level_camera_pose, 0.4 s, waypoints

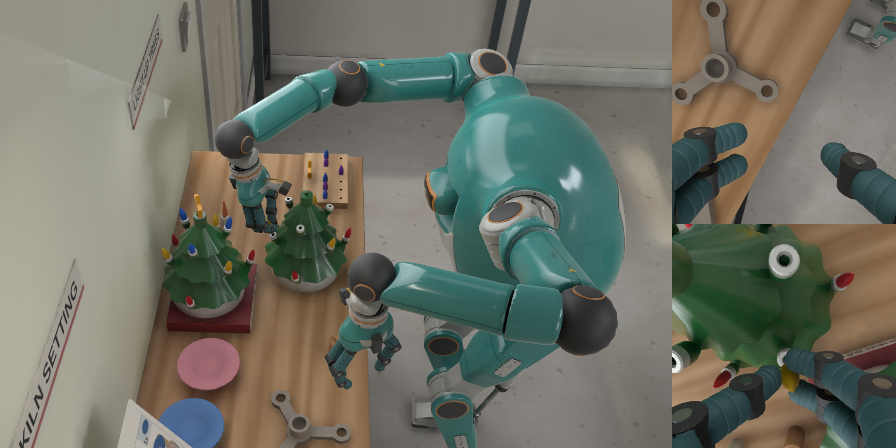R -94 1120 1142, 25 97 7, -31 15 -94, 2, tips 0 -10 145, 12 9 147, -12 10 146. L 86 1082 754, 0 100 0, 92 0 40, 48, tips 0 33 146, 12 -32 147, -12 -32 147. Base. Camera 1282, 3 70 71, 100 -4 0
R476780535525597507469515406002t500500500i500500500m500500500 L521770439500600500592500540048t500500500i500500500m500500500 B500500500

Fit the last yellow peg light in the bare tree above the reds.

R478785536525597507469515406001t500502499i500498499m500499499 L521770438
